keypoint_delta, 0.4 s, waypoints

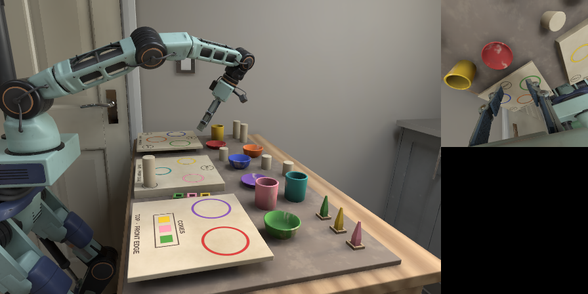R -59 251 1104, -49 87 7, -14 0 -99, 61. Base. Camera 366, 1 30 95, 100 -2 0

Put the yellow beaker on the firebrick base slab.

R497485568556524496564524479 B500500500
